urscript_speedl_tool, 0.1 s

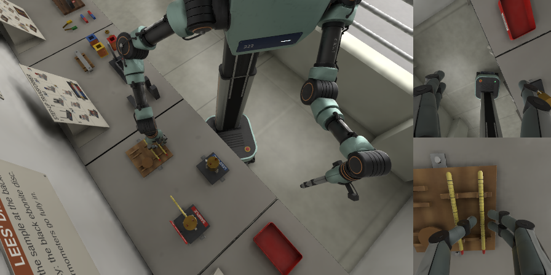R -258 1053 410, 0 100 0, 76 0 65, 19, tips 0 -18 146, 12 18 146, -12 17 147. L 427 776 156, 0 100 0, -98 0 -19, 126, tips 0 75 145, 12 -74 147, -12 -74 147. Base. Camera 1084, 0 92 39, 100 0 0

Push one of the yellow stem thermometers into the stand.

speedl(in_tool([0.000, 0.000, 0.000, 0.00, 0.00, 0.00]), a=5) # right
rq_move(231) # right
set_thumb([0.000, 0.068, -0.001]) # right
set_index([0.000, -0.047, 0.003]) # right
set_middle([0.000, -0.053, -0.001]) # right
speedl(in_tool([0.000, 0.000, 0.000, 0.00, 0.00, 0.00]), a=5) # left
rq_move(0) # left
set_thumb([0.000, 0.000, 0.000]) # left
set_index([0.000, 0.000, 0.000]) # left
set_middle([0.000, 0.000, 0.000]) # left
set_base([0.000, 0.000, 0.00])
